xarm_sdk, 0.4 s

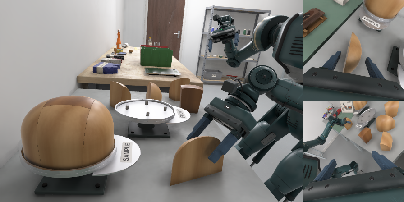R 299 -201 261, 30 77 -56, 77 -54 -34, 110. L 563 363 67, 63 21 -74, 31 -95 0, 76. Base. Camera 744 765 326, -12 -93 -34, -99 10 7
right.set_servo_cartesian([298.7, -201.4, 261.1, -149.0, -49.2, 30.3])
right.set_gripper_position(850)
left.set_servo_cartesian([563.2, 362.6, 67.4, -179.7, -41.9, 18.0])
left.set_gripper_position(585)
base.move(0.0, 0.0, 0.0)

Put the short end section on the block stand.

left.set_servo_cartesian([578.8, 368.3, 47.7, -180.4, -41.9, 18.9])
